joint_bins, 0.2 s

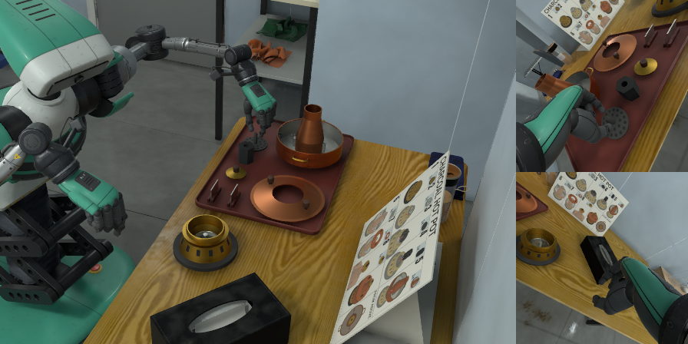R joints 95 65 -34 121 77 -96 35, 541 -240 201, 6 1 -100, 98 20 6, 13, tips 15 27 124, 15 66 126, 6 44 74, -10 40 66, -22 39 60. L joints 129 107 -95 116 97 -62 -10, 494 436 55, 2 -2 -100, -95 31 -3, 14, tips 15 -26 124, 15 -66 126, 6 -43 74, -10 -41 66, -22 -39 60. Torso joints 56. Base. Camera 1221 -914 1017, -38 72 -59, 87 50 5

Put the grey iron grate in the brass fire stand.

128 128 128 128 128 128 128 35 128 128 128 128 128 128 128 128 128 128 128 128 128 128 128 125 129 125 129 125 134 128 22 128 126 128 128 132 128 128 128 128 128 128 128 128 128 128 128 128 128 128
